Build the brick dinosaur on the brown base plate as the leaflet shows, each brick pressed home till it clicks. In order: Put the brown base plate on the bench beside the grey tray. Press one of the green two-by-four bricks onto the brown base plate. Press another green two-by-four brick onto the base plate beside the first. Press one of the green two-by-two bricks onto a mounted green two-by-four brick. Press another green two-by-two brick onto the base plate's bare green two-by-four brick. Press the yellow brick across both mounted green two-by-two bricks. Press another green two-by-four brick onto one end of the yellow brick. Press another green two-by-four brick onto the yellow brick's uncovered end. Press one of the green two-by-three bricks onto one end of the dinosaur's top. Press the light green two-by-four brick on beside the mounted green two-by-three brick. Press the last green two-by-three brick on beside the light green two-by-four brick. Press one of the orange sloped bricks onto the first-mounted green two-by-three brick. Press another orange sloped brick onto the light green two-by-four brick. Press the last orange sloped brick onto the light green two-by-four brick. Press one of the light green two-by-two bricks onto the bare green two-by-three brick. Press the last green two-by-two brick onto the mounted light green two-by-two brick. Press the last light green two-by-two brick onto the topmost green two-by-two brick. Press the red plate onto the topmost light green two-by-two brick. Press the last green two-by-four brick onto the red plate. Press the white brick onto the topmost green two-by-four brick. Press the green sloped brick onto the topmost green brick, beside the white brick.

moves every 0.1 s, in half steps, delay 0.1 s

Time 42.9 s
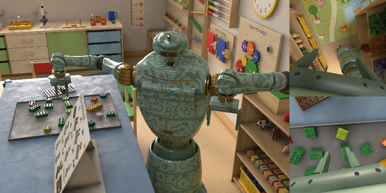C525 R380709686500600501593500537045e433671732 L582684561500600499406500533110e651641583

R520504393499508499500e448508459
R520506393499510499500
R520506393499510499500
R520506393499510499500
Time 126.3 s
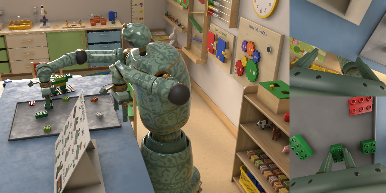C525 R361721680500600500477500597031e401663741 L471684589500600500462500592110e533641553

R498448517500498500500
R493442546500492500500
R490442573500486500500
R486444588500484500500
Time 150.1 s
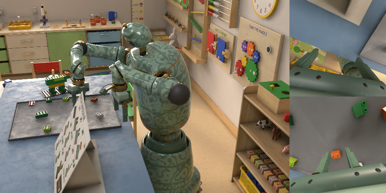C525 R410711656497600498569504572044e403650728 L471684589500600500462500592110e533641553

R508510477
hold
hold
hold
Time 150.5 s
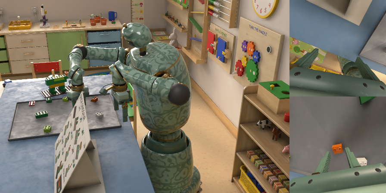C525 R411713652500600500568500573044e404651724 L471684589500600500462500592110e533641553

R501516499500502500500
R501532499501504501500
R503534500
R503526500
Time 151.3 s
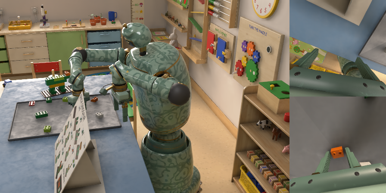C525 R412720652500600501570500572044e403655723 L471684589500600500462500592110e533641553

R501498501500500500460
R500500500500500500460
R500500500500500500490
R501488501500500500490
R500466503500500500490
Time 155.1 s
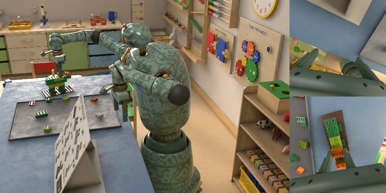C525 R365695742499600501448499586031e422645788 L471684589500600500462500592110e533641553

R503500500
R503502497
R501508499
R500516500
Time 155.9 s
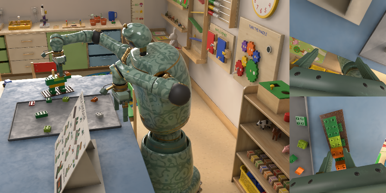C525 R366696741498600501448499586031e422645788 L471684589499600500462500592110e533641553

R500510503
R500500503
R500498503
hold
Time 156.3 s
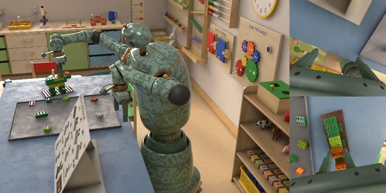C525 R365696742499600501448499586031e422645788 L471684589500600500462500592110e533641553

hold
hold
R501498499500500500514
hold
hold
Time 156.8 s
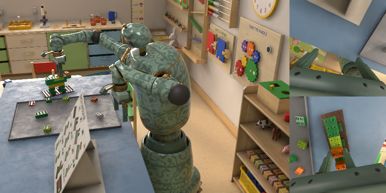C525 R366696742499600501448499586045e422645788 L471684589500600500462500592110e533641553

hold
R501496501
R501480501
R506462497501502499500
R522460485503510497500
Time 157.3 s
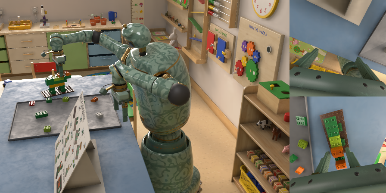C525 R366693742499600501448499586045e422644788 L471684589500600500462500592110e533641553

R546470472503520494500
R569480458501530493500
R585492448503536491500
R589510443504538490500
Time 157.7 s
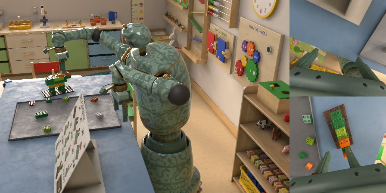C525 R376688735503600502463499593045e423642788 L471684589500600500462500592110e533641553

R587528445502538489500
R587540445501540487500
R584544445501540487500
R583546443500540489500
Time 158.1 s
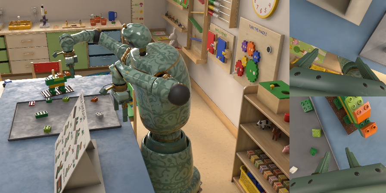C525 R394693723510599502490499600045e420645787 L471684589500600500462500592110e533641553

R583546443500540489500
R583548446497540489500
R582548445497540489500
R576548448497538489500e481524479
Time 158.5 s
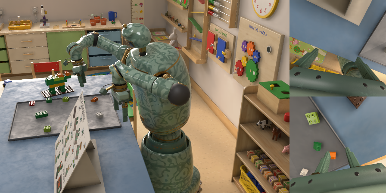C525 R411703711517598497519499598045e417651783 L471684589500600500462500592110e533641553

R568546451495534490500e482520478
R557536460496528493500
R543528472497520494500
R523514484497510497500
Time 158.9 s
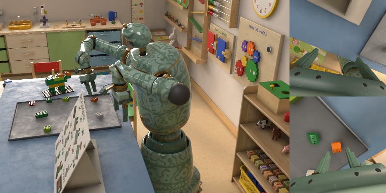C525 R424711702522597491540499592045e413654779 L471684589500600500462500592110e533641553

hold
R501500499499502499500
hold
hold
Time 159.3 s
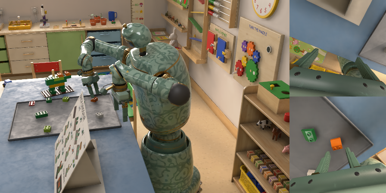C525 R426713701523597490543500590045e413655779 L471684589500600500462500592110e533641553

R495500506
R488504510
R490516507
R497526503
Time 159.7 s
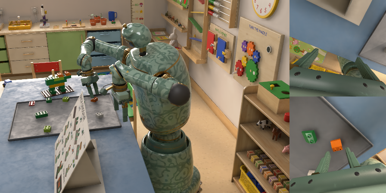C525 R424714702523597489543500590045e414656780 L471684589500600500462500592110e533641553

R500530500
R500526500
R500514500
hold
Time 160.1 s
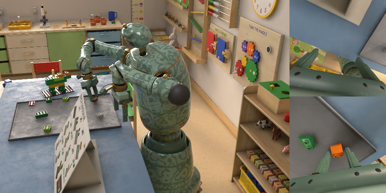C525 R424719702523597490543499590045e413658780 L471684589500600500462500592110e533641553

R501500501
R501500501499500501460
R501500501500500500460
R500498500500500500463
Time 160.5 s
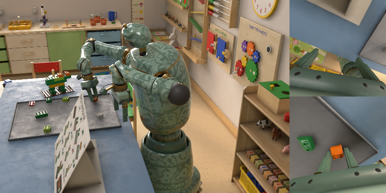C525 R424720702522597489543500590031e413658780 L471684589500600500462500592110e533641553

hold
R500488500
R500466500
R486450509500492500500
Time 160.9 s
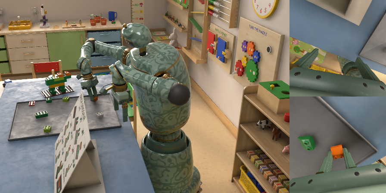C525 R424717702522597489543500590031e413657780 L471684589500600500462500592110e533641553

R463444523500480500500
R440444535500470500500
R425446542500464500500
R419448545500462500500
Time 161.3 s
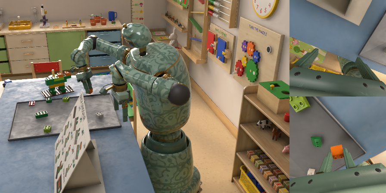C525 R413705708524597493525500597031e416652783 L471684589500600500462500592110e533641553

R418452547500462500500e506464497
R417454545501462501500
R415454547501462501500
R414456548501462501500
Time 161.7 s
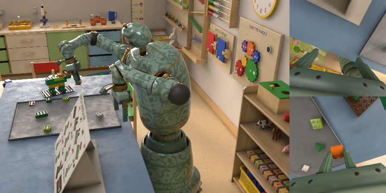C525 R395696718525597500498500600031e417645782 L471684589500600500462500592110e533641553

R411458548500462503500
R411460548500462503500
R411464548500462503500
R408476548501462501500
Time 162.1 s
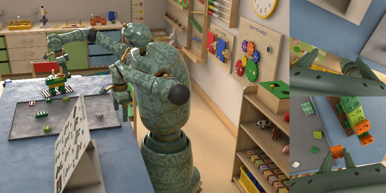C525 R377687728524597506471501596031e416638776 L471684589500600500462500592110e533641553

R404492550501462501500
R417508545503466503500
R439518533502476504500
R465524520500486503500
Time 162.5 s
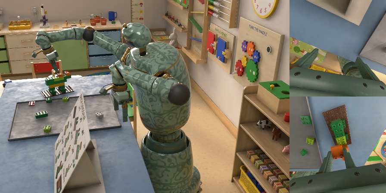C525 R360688737522597512450501587031e412636766 L471684589500600500462500592110e533641553

R486530509
R497526503501498501500
R500514500
hold
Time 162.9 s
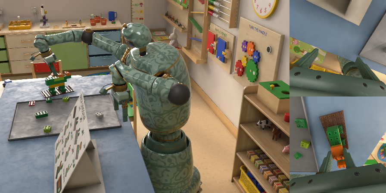C525 R358693738521597513448500585031e411639766 L471684589500600500462500592110e533641553

hold
hold
R506502503501502501500
R512506505503502500500
R510506504
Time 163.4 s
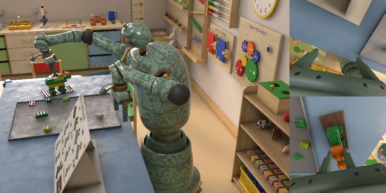C525 R359693738521597514449499586031e411639767 L471684589500600500462500592110e533641553

R506506503
R503506503
R503504503
R503502500
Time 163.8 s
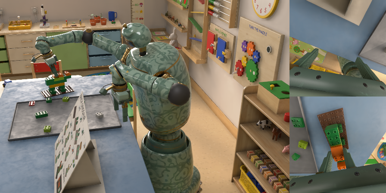C525 R360695738521597514449499586031e411639768 L471684589500600500462500592110e533641553

R503502497
R501508499
R501516501
R501522501
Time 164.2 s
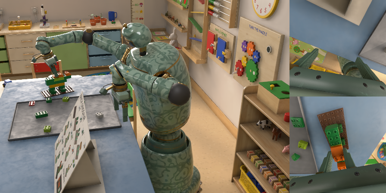C525 R360696738521597514449499586031e411640768 L471684589500600500462500592110e533641553

R501524501
R500524503
R500522503
R500512503
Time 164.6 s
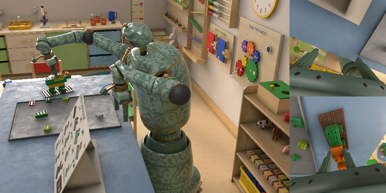C525 R360696738521597514449499586031e411640768 L471684589499600500462500592110e533641553

R500502503
R499498501
hold
hold
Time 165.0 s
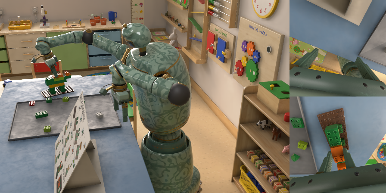C525 R360696738521597514449499586031e411640768 L471684589500600500462500592110e533641553

R503498500
R503498500500500500514
hold
hold
hold
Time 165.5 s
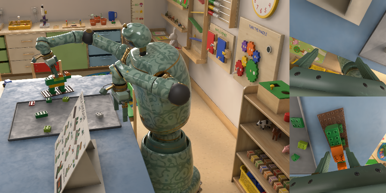C525 R360696738521597514449499586045e411640768 L471684589500600500462500592110e533641553

R501496501
R501482501
R500466500
R501460499
R503464500
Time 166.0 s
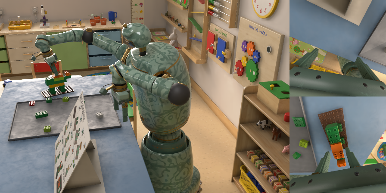C525 R360690738521597514449499586045e412637767 L471684589500600500462500592110e533641553

R501478501
hold
hold
hold
B500500505
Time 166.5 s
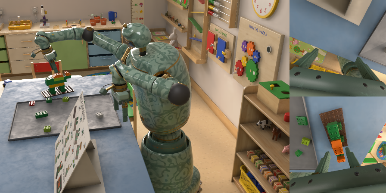C525 R360687738521597514449499586045e412636766 L471684589500600500462500592110e533641553

B500499519
B500499537
B500498552
B501498558
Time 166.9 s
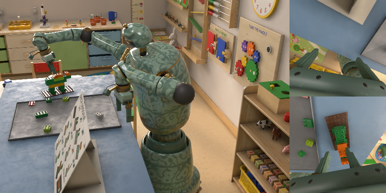C525 R357688726520597515443499582045e406636755 L478684586500600500455500589110e546641554

B501498555
B500499542
B500499523
hold
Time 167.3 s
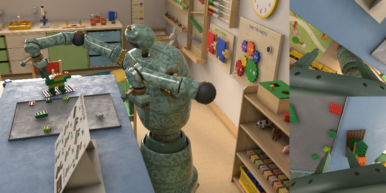C525 R354687701518597518432499573045e399636739 L494684579500600500443500582110e563641557

hold
hold
hold
hold
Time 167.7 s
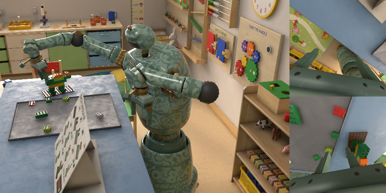C525 R354688701518597518432499573045e399636740 L494684579500600500443500582110e563641557

hold
R506504479499506501500
R512508451497512503500
R520514423496516504500
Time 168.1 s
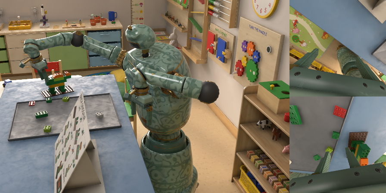C525 R355688698517597517434499575045e398636738 L494684580500600500443500582110e563641557

R525520406495520506500
R525522397496524507500
R525524397495526509500
R525526397493524507500
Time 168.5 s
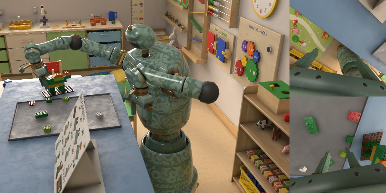C525 R360693678515598512446498584045e396640728 L494684579500600500443500582110e563641557

R525526397493524507500
R523528399495524509500
R523530399495526509500
R523532399495526509500
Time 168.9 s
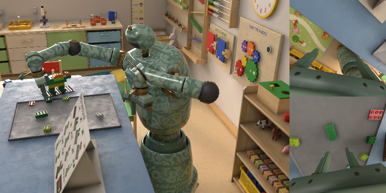C525 R365699657511599506461499592045e396645715 L494684579500600500443500582110e563641557

R523532399497524509500
R522534400497524509500
R524536402496524510500
R521536407496522510500
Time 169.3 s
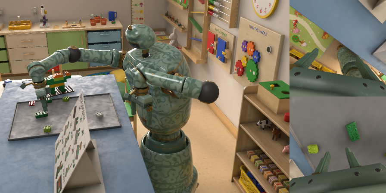C525 R370706636506600502478499598045e399650698 L494684579500600500443500582110e563641557

R518532416497520509500
R515526432499518507500
R511518450499514507500
R505510474
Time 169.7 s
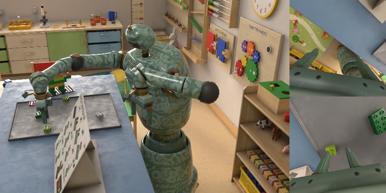C525 R374713620501600501492499600045e406655684 L494684579500600500443500582110e563641557

R500502492
hold
hold
R507502496
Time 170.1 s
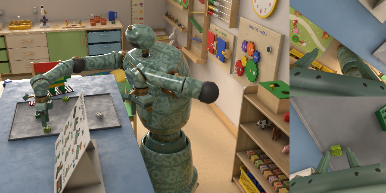C525 R374713618500600500494500600045e407656683 L494684579500600500443500582110e563641557

R511508491
R510520493
R504528498
R500530503
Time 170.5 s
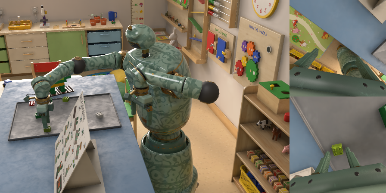C525 R376716616500600500494500600045e407658682 L494684579500600500443500582110e563641557

R499524501
R500514500
hold
hold
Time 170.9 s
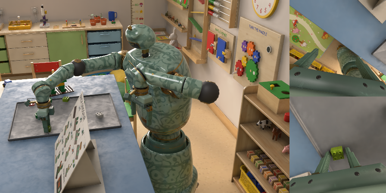C525 R375721616500600500494500600045e407660682 L494684579500600500443500582110e563641557

R501498501500500500460
R501498501500500500460
R501498501500500500460
R499498501500500500490
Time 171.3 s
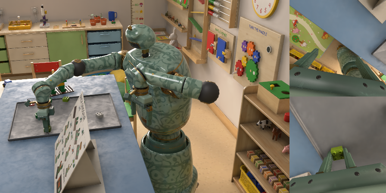C525 R376721617500600500494500600031e407660682 L494684579500600500443500582110e563641557

R499494501500500500490
R500476503500500500490
R500456508
R496450534500496500500
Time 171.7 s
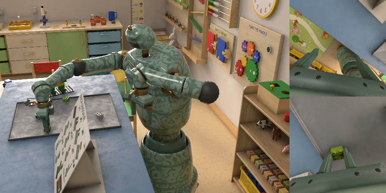C525 R375718617500600500494500600031e407657683 L494684579500600500443500582110e563641557

R489456564500492500500
R482462590499488499500
R479464601499488499500
R480466607501488499500
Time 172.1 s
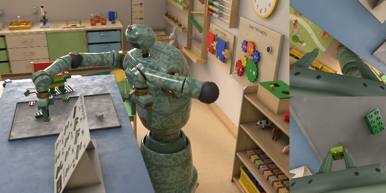C525 R372709630500600499488501599031e398650702 L494684579500600500443500582110e563641557

R478468608501486499500
R478470608501486499500
R478470611501486499500
R480470610500488500500
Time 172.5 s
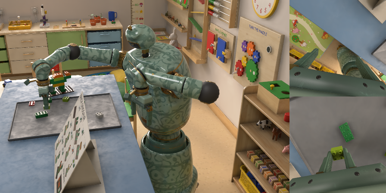C525 R367703652500600499479500598031e395646723 L494684579500600500443500582110e563641557

R478472608500488500500
R477474610501486499500
R477474610501486499500
R478474608500488500500
